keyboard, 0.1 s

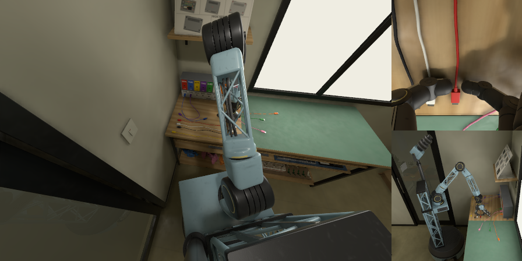R 275 844 637, 14 99 2, 17 -4 99, 13, tips 0 -19 158, 30 123 159, 0 17 160, -30 122 159. Base. Camera 1627, 0 82 58, 100 0 0

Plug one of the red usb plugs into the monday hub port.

-
